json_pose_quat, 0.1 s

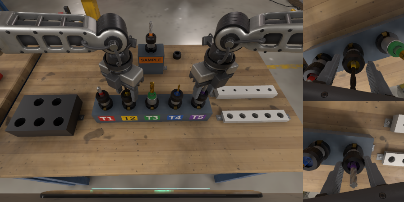R 394 -167 128, 0 -1 -100, 34 -94 0, 41. L 391 79 127, 0 0 -100, -52 -85 0, 52. Base. Head 0 57. Camera 110 0 518, 54 0 -84, 0 -100 0
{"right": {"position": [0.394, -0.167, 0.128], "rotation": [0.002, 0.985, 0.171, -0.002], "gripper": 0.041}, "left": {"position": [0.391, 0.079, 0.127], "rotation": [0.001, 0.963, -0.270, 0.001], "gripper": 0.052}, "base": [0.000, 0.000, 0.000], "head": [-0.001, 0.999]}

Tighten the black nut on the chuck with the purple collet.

{"right": {"rotation": [-0.001, 0.997, -0.072, -0.002], "gripper": 0.031}, "left": {"rotation": [0.001, 0.999, -0.046, 0.001]}, "head": [-0.001, 0.997]}
